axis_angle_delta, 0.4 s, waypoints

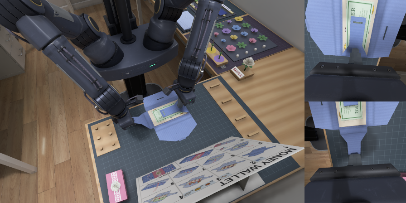R 432 -142 36, -1 22 -97, 100 1 -1, 0. L 429 89 25, 0 -9 -100, -100 -1 0, 0. Base. Camera 799 -152 694, -54 16 -82, 38 92 -7

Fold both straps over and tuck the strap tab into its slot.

right position: 0.0 1.8 -0.8; rotation: -1.00 -0.03 0.01 9.8
left position: 0.0 0.0 -0.1; rotation: -0.92 0.30 -0.24 0.2
base: 0.0 0.0 0.0
